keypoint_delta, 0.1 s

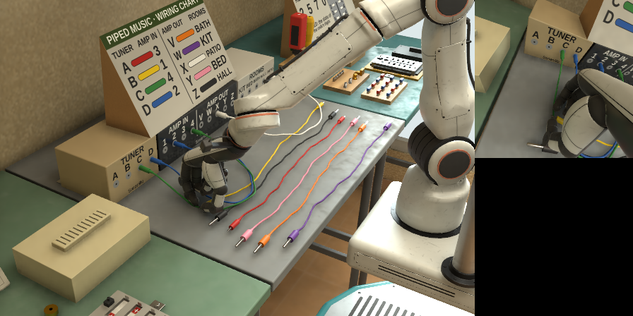R -79 799 1085, -7 98 -20, -65 11 76, 7, tips 24 46 155, 25 87 155, 9 62 105, -14 57 94, -30 56 85. Base. Camera 800, 0 52 85, 100 0 0

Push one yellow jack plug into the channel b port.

R517504514504500496498501503t501500500i500501502m500500500r500500499l500500500 B500500500
